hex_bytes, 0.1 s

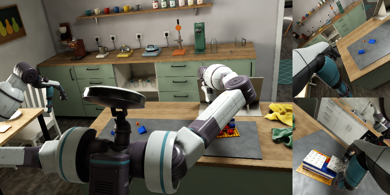R 305 825 1435, 1 100 1, -10 1 -100, 25, tips 24 27 134, 25 88 135, 9 56 79. L -557 567 1274, 0 100 0, -29 0 -96, 119, tips 21 14 152, 30 -130 154, 6 -130 154. Base. Camera 962, -5 42 90, 99 13 0

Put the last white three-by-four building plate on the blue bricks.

81280784B7F88087D6EB9800800800800800800800800800800800800800800800000800800800800800800800800800800800800
